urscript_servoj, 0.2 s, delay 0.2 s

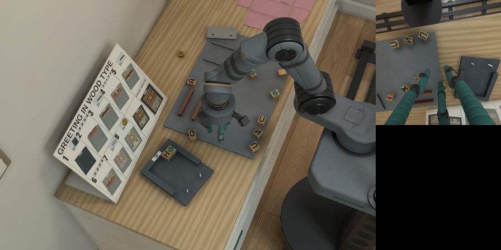R joints 7 -34 16 129 -10 40 -17, 464 107 100, 1 0 -100, -56 83 0, 44. Torso joints 724. Base. Camera 142 825 1644, 24 -40 -88, -91 -41 -6
servoj([0.1252, -0.5995, 0.2845, 2.2516, -0.1825, 0.6933, -0.2945])
rq_move(168)
set_torso([0.724])
set_base([0.000, 0.000, 0.0000])

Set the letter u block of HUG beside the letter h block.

servoj([0.3207, -0.7802, 0.2048, 2.3863, -0.1570, 0.6361, -1.1976])
